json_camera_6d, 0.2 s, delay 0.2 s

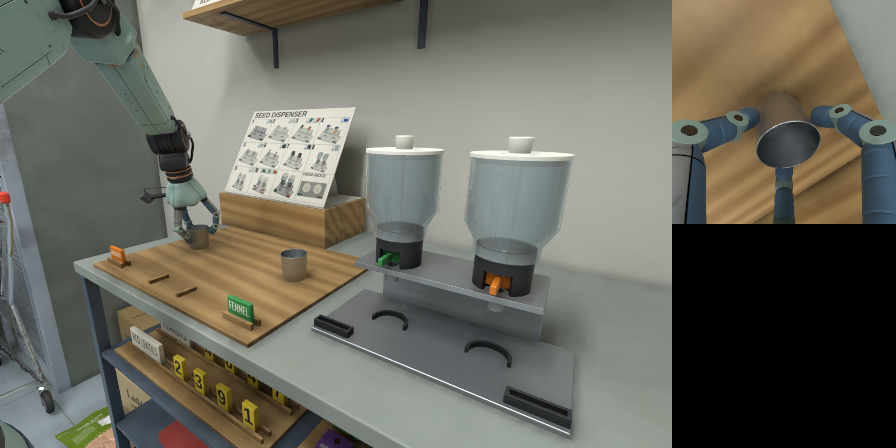R -367 21 898, 6 87 49, 26 -49 83, 54, tips 0 -34 147, 31 18 146, -31 18 146. Base. Camera 311, 0 -96 -26
{"arm": {"position": [-0.367, 0.021, 0.898], "rotation": [-0.964, -0.075, 0.256, 0.260, -0.486, 0.835], "gripper": 0.054, "thumb": [0.000, -0.034, 0.147], "index": [0.031, 0.018, 0.146], "middle": [-0.031, 0.018, 0.146]}, "base": [0.000, 0.000, 0.000]}

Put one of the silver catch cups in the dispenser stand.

{"arm": {"position": [-0.367, 0.021, 0.898], "rotation": [-0.964, -0.075, 0.256, 0.260, -0.486, 0.835], "gripper": 0.035, "thumb": [0.000, -0.026, 0.144], "index": [0.021, 0.013, 0.144], "middle": [-0.021, 0.013, 0.144]}, "base": [0.000, 0.000, 0.000]}
